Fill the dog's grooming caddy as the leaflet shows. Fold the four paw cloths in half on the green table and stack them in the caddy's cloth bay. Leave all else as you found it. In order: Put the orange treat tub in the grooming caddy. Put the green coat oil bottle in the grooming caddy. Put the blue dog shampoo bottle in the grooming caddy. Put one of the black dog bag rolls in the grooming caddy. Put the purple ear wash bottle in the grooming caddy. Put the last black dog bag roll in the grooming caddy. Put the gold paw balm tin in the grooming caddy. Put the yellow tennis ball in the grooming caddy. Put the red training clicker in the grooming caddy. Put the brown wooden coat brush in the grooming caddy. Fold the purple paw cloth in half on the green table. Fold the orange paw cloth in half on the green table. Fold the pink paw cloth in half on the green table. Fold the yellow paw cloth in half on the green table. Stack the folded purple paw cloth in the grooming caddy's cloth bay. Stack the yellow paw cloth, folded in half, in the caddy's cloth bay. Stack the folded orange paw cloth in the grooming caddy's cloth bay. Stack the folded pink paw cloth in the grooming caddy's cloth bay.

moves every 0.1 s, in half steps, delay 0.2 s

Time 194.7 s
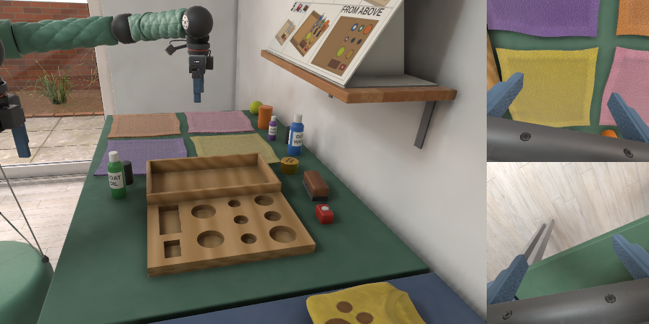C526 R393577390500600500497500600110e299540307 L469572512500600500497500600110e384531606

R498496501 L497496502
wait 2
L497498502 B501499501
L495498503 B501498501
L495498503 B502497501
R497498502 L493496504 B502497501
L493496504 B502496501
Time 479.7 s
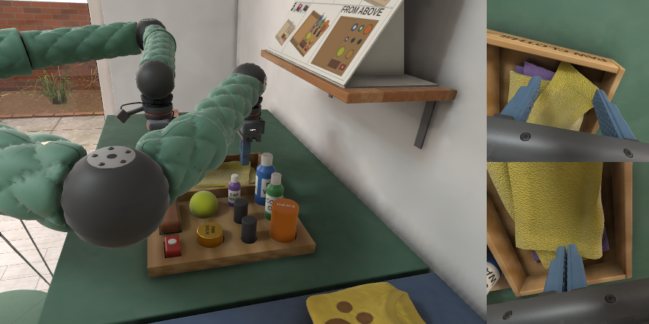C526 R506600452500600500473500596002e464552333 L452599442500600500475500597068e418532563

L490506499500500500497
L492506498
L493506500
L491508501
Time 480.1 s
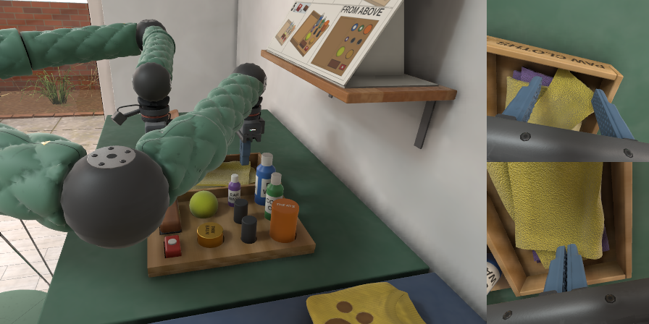C526 R506600452500600500473500596002e464552333 L451601442500600500475500597065e418533563

L491508501
L493508500
L496508500
L498510501
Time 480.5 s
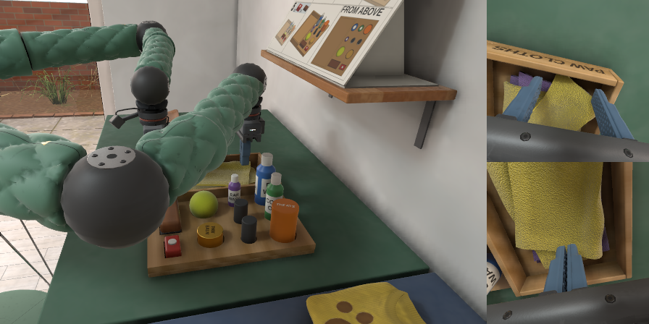C526 R506600452500600500473500596002e464552333 L450603442500600500475500597065e418534563

L498510501
L497510502
L497508502
L498508501
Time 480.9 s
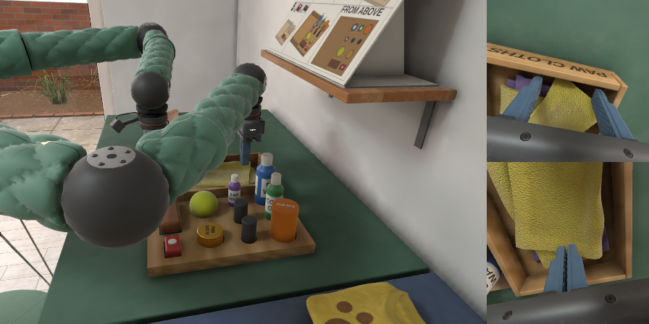C526 R506600452500600500473500596002e464552333 L450606442500600500475500597065e419536563

L497508499
L497508499
L498508501
L498506501
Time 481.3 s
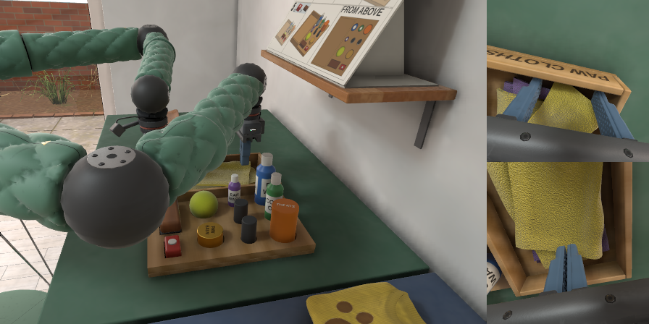C526 R506600452500600500473500596002e464552333 L449608442500600500475500597065e419537563

L497502502
L497500502
hold
hold
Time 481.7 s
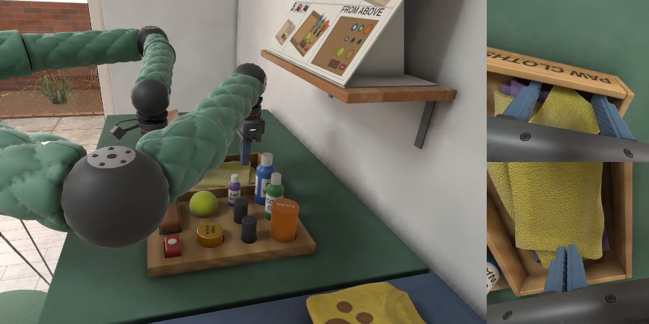C526 R506600452500600500473500596002e464552333 L449609442500600500475500597065e419538563

L497498499500500500493
hold
L499496498500500500486
L499496498
L499498498499500498491
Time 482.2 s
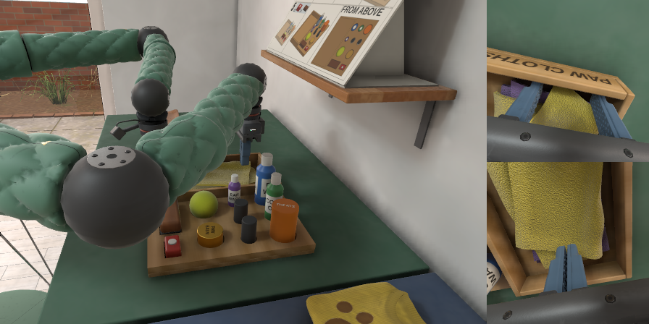C526 R506600452500600500473500596002e464552333 L449609442500600500475500597052e419538563

L499498498
L499496498500500500493
hold
L499498498500500500493
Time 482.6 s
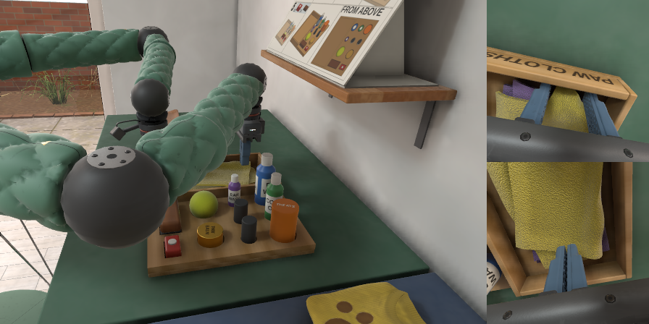C526 R506600452500600500473500596002e464552333 L450609441501600500475500597035e419538562

hold
L497498499500500500492
L497496499
L498496497500500500493e504504495
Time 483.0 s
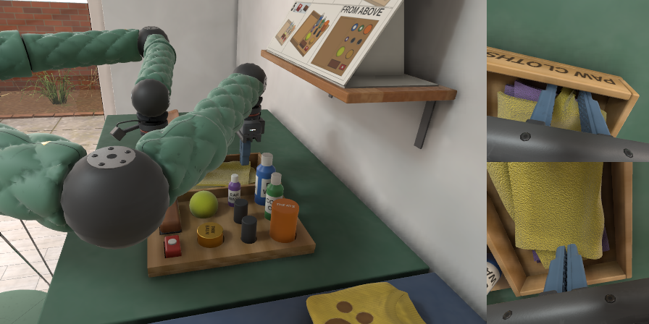C526 R506600452500600500473500596002e464552333 L450609441500600500475500597020e419538562

Le502500496
L499498498500500500495
L499498498
L501494497499500498495
